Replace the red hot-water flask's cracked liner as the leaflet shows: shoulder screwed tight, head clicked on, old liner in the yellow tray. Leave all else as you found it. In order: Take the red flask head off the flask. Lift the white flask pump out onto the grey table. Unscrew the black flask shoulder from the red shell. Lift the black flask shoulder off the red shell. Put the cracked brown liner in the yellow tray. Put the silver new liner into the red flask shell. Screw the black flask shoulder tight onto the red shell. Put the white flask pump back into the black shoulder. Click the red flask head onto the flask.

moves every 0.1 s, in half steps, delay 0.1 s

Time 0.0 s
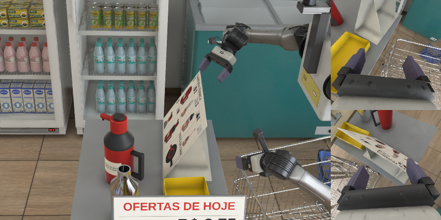C533 R553740687444567452433497575094e592739784 L582763584467551579592500539094e669777537

hold
R500496500 L500496500
R500484500e500484500 L500484500e500484500
R500466500e500466500 L500466500e500466500
R500450500e500452500 L500452500e499454498
R500446500e497450499 L500448500e498452497
R500448500e497452499 L500448500e496454498
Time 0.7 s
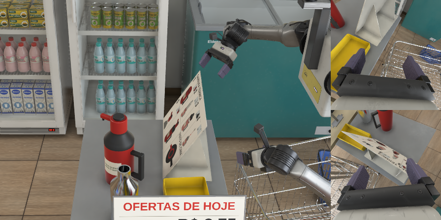C533 R553732687444567452434497575094e591730784 L582756584467551579592500539094e669769537

R500454500e500456500 L500454500e499456498
R500460500e500460500 L500460500e501458502
R500460500e500458500 L500458500e500458500
R500460500e500458500 L500458500e500458500
R500460500e500458500 L500458500e500458500
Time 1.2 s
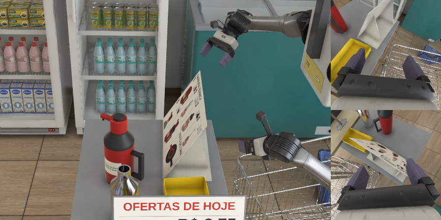C533 R553720687444567452434497575094e591719784 L582744584467551579592500539094e669758536

R500466500e503464501 L500468500e505462504
R500480500e506474501 L500480500e506472506
hold
R500500500
hold
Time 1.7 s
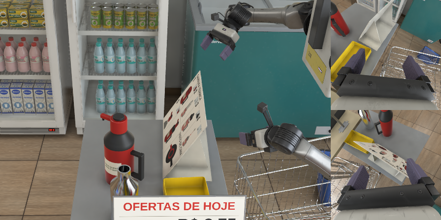C533 R553715687444567452433497575094e592714784 L582738584467551579592500539094e669752537

hold
hold
B504500503
B514500509
B528500519
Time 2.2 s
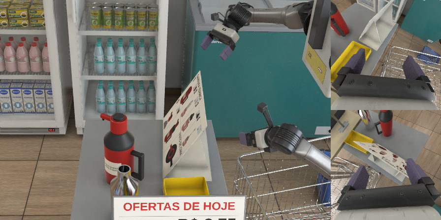C533 R553715687444567452433497574094e591714784 L582738584466551579592500539094e669752537

B542499528
B553498536
B560496541
B564494544
B565493545
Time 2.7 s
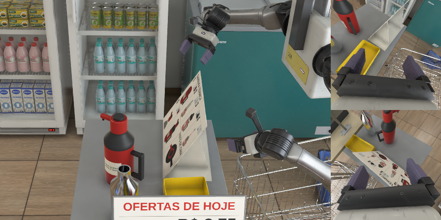C533 R529715674449567447426497567094e558714775 L569738575458551575588500548094e661752537

B561492542
B554490537
B543490530
B530493522
B517496513
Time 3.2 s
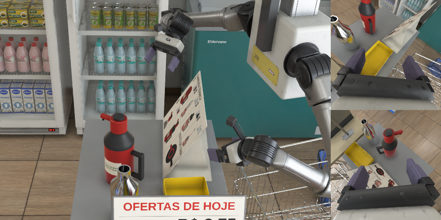C533 R499715656457567440417497556094e513714760 L552738563448551569580500560094e648752539

hold
hold
hold
hold
hold
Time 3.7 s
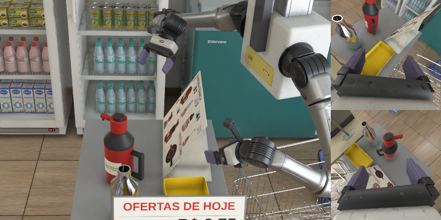C533 R495715653458567439416497554094e507714757 L550738562447551568579500562094e647752539

hold
hold
hold
R490510487503510498492 L494506506495510496464
R479524473506520494500 L488514515488524491500
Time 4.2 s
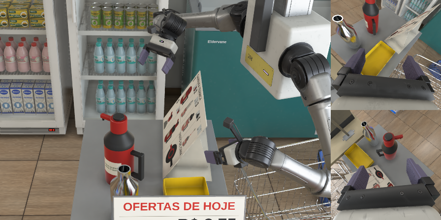C533 R495715653458567439416497554094e507714757 L550738561447551568579500562094e647752539

R466538453510534489500 L478520518478540488500
R455550443512546485500 L474526523470550486500
R450558434514554482500 L470532528466556486500e396472461
R447562429513558480500 L468534529463560490500e386484479
R448564427512560478500 L465532531461562494500e386478483
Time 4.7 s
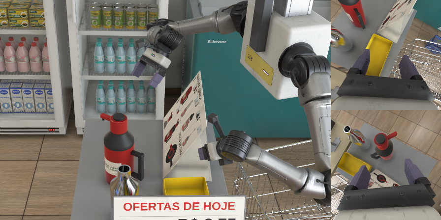C533 R486725641450577460437499578086e500719736 L545744567478569569595500531069e630745529

R449564428510558478500 L466530528460562499500e395458478
R452560431507554477500 L465530527460560504500e404446477
R459554438505550481500 L464532525461560505500e408446484
R471540452502538485500 L462532526461560510500e412446491
R478528469501526490500 L459532525463560513500e415446496
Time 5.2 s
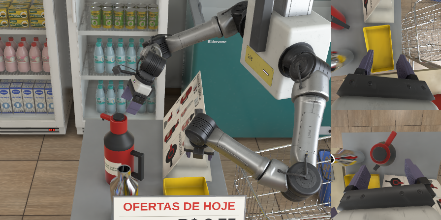C533 R473742622455589493485500599086e500724702 L535753575512591540596500472058e599732524

R489514486500514496500 L459532525467562518500e424462507
L457530526469562522500e435482517
R500500500500500500500 L457530529469560526500
L454530528471560530500
L452530529478560533500
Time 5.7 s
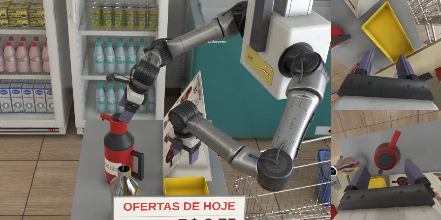C533 R471744619458591497493500600086e500724699 L525760580508599508571500430058e584727527

L452528529481560533500
L452528532484562536500
L450526533488562538500
L451524535492560540500
L451524535496560540500
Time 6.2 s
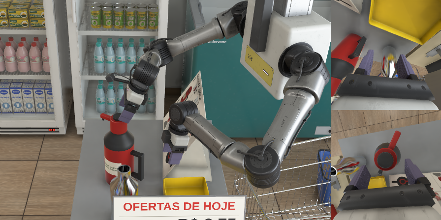C533 R471744619458591497493500600086e500724699 L512768588477597494524500403058e578729531

L452526537502560541500
L451526539506562541500
L456524539509558537500
L461520536511552533500
L470516528513540525500
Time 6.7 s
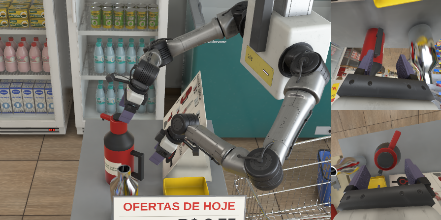C533 R471744619458591497493500600086e500724699 L499775599446582519466499406058e580732531

L480510517511528517500
L489504509506516510500
hold
hold
hold
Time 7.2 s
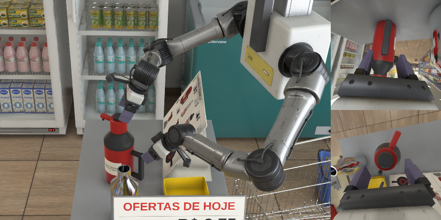C533 R471744619458591497493500600086e500724699 L495776602442574533449499414058e581732531

R493518500 L485516509
R483538499 L469534519
R475556501 L457550529
R474558500500500500490 L456556527502500499480
R478550499 L462548521
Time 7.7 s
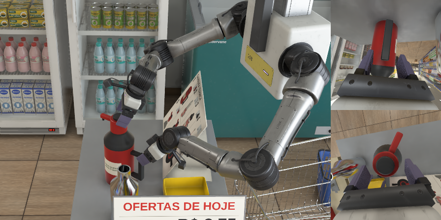C533 R468751619458591497493500600086e501726699 L490782606442574533450500414058e577735536

R485534498 L473534514
R492516498 L488516507
L497506502
hold
R500500500500500500460 L500500500500498500462
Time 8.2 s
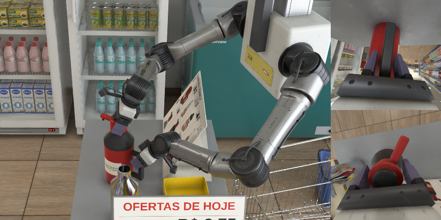C533 R464758619458591497493500600076e502728699 L484790609442574534450500414038e572738542

R500500500500500500460
R501500502500500500460
R500500500500500500490
R500500500500500500490 L500500500500500500500
R500500500500500500490
hold
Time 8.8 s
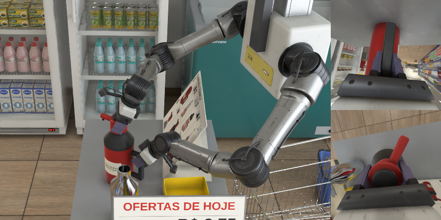C533 R464758619458591497493500600061e502728699 L484790609442574533450500413022e572738542

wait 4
R500488500
R500474500
R500452500
R499434498
R497416499
R500410504
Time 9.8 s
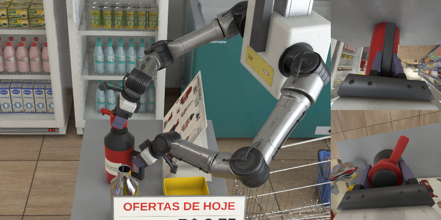C533 R464750619458591497493500600061e501725699 L484790609442575533450500413022e572738542

R500408519500498500500
R503422538500496500500
R502440560500494500500e482466558
R503460573502492499500e481456583
R502490579502492499500e487464593
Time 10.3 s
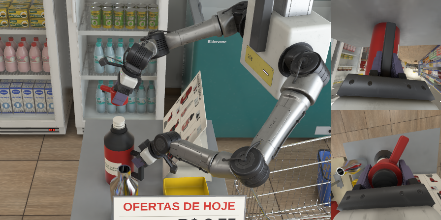C533 R465729628457590495490500599061e495713709 L484790609442575533450500413022e572738542

R504522575501490497500e499492590
R505564570499488498500
R505594565500488500500
R504614559500488500500
R503620550500486500500
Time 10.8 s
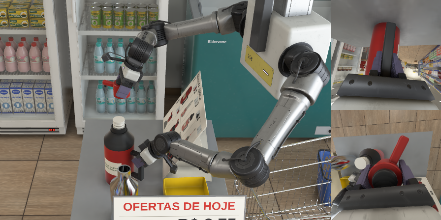C533 R466742646458591492480500598061e499718731 L484790609442575533450500413022e572738542

R501622544500488500500e540562553
R502626541500488500500
R503626538500488500500
R503626538500488500500
R503624538500488500500
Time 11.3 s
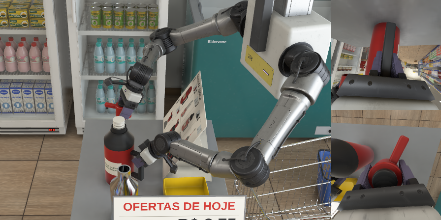C533 R466774657460591487469500595061e508732742 L484790609442575533450500413022e572738543

R503626536500490500500
R502624529500492500500
R502622522500494500500
R502606511
R502586503499498503500
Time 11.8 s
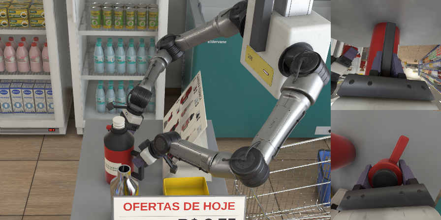C533 R467803664462591484463500593061e514740744 L484790609442575533450500413022e572738543

R500558500
R500538500500500500517
R499516498
hold
hold
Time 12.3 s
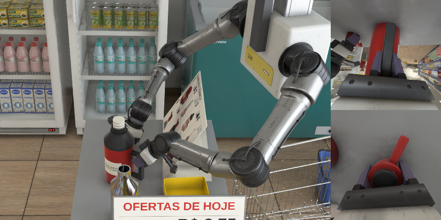C533 R467817664461591484462500593061e517745741 L484790609442575533450500413022e572738542

hold
hold
hold
hold
R508480505
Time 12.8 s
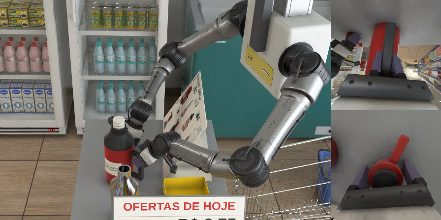C533 R467817664461591484462500593078e517745741 L484790609442574533450500413022e572738543

R517458508
R527430514
R535414511498500501488
R534402498499496506500
R528400480496494509500
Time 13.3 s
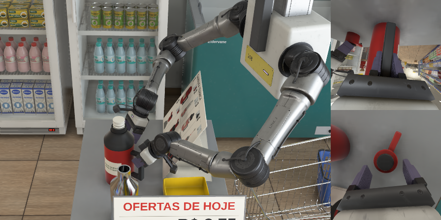C533 R474799666460590483461500592078e516739750 L484790609442574533450500413022e572738542

R515398453493490516500
R508398436490488522500
R504396422487486525500
R504398422485486526500
R503396421485486526500
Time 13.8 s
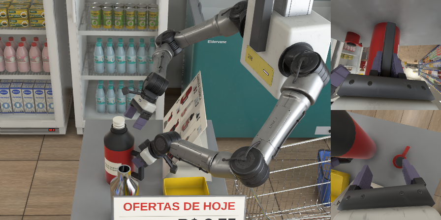C533 R476773651446579470452500588066e511734746 L484790609442575533450500413022e572738543

R504398422485486526500
R503398425486486523500e476490454
R502402428486486523500
R498420436487488520500
R493444443488490515500
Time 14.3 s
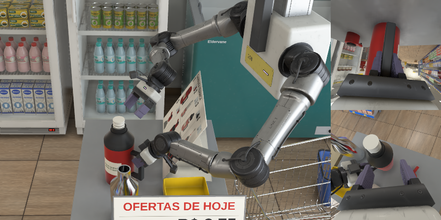C533 R477748632436562454442500581066e505731734 L484790609442574533450500413022e572739542

R478478450492494510500
R467506454
R456528459499498503500
R454536463
R462534472
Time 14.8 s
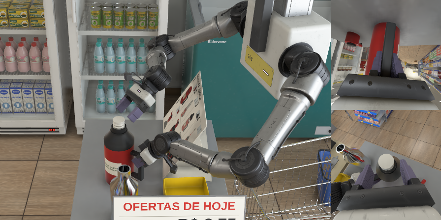C533 R470748621435558450439500579066e504731726 L484790609442575533450500413022e572739542

R474526481500500500460
R488514491500500500460
R496504498500500500460
hold
R498500501500502500460
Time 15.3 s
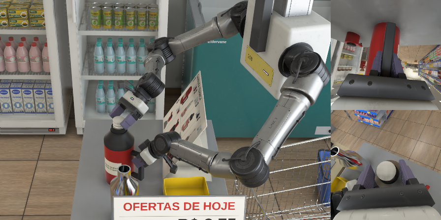C533 R465753618435557450439500579052e504732722 L484790609442574533450500413022e572739542

R498500501500502500460
R500500500500500500460
R500500500500500500490
R500500500500500500490
R500500500500500500490
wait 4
R500480500
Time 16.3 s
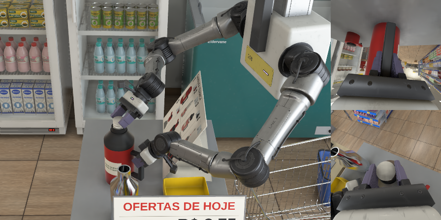C533 R465753618435557450439500580041e504732722 L484790609442574533450500413022e572739542

R500456500
R500422500
R500402500
R498380501
R497370499
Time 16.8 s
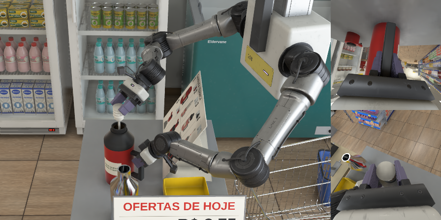C533 R465733618435557451439500580041e499722721 L484790609442574533450500413022e572739542

R499364498e475434483
R499366498
R500368500
R500372500
R499392506501504497500
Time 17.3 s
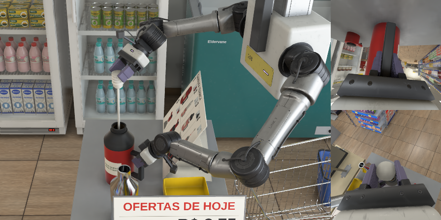C533 R465702618435558450439500579041e494708717 L484790609442574533450500413022e572738542

R496422512502508496500
R492464526506516491500
R489506540509524485500
R482554558513536475500
R477588573515546467500
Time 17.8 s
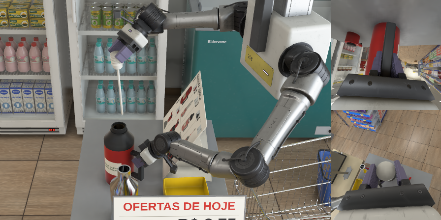C533 R463693626435567466454500589041e492697716 L484790609442575533450500413022e572738542

R477608580515552463500
R481610583512554462500
R483614583506554461500e509532537
R488614583504554460500e508514547
R494614581500554458500e511520548
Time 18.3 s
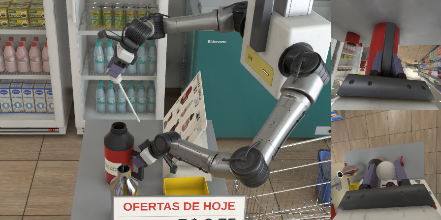C533 R458718645451587497495501600041e493705721 L484790609442575533450500413022e572738543

R502612576495554458500e512524546
R513616574491556459500e518536552
R519614573487556461500
R529614569483554461500
R536612565480554463500
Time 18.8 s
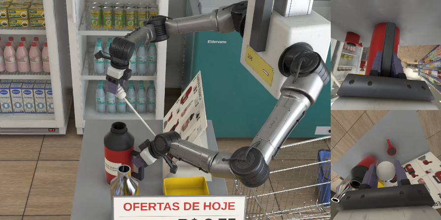C533 R460748664487599506543500590041e498713734 L484790609442574533450500413022e572738542

R542610561476554465500
R548610559474554469500
R551608556472554473500
R555608555468554475500
R554604553466552479500
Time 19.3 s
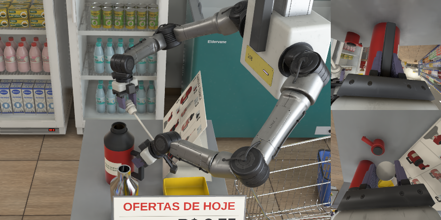C533 R472776679513598483580500560041e511729753 L484790609442575533450500413022e572738542

R551606553465550482500
R542610545468544487500
R534612536474536492500
R520604521485522498500
R508588509
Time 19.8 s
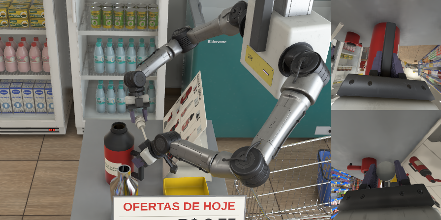C533 R483807691512587451597500524041e533741769 L484790609442574533450500413022e572738542

R500562500
R500538500500500500512
R498516501
hold
hold
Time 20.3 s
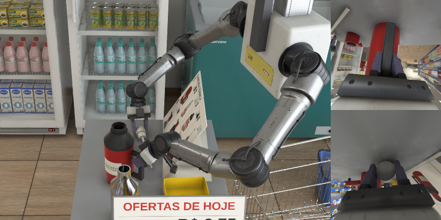C533 R483816691512586450597500523041e534745766 L484790609442575533450500413022e572738543

R500502500
hold
hold
hold
hold
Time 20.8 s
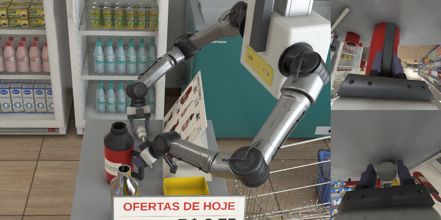C533 R483816691512586451597500523053e534745766 L484790609442574533450500413022e572738542

hold
R499498498e482480504
Re466460509
Re460452508
Re463454504
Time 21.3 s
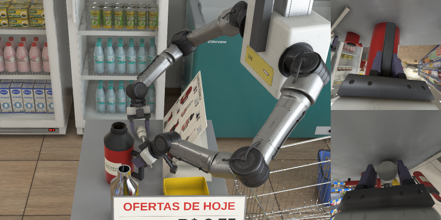C533 R483816691512586451597500523053e530742766 L484790609442575533450500413022e572738542

Re463456502
Re463456497
Re464458494
Re467458492
Re468460489
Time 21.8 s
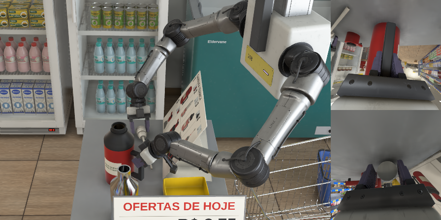C533 R483816691512586451597500523053e521730766 L484790609442574533450500413022e572738542

R500500500e468460487
Re466462483
Re468462482
Re470464481
Re469464477
